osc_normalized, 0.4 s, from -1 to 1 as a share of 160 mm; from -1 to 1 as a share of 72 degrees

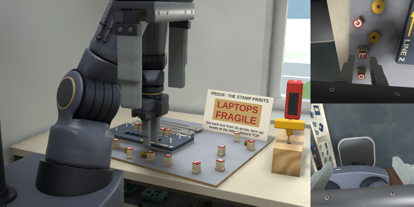R 364 -99 337, 0 0 -100, 0 -100 0, 110. L 104 426 72, 0 0 -100, 15 99 0, 27. Base. Camera 553 -505 427, -41 88 -24, 90 43 1

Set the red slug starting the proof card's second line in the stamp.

[0.000, 0.000, 0.000, 0.000, 0.000, 0.000, -1.00, 0.004, 0.005, -0.045, 0.000, 0.000, 0.000, 0.51, 0.000, 0.000, 0.000]
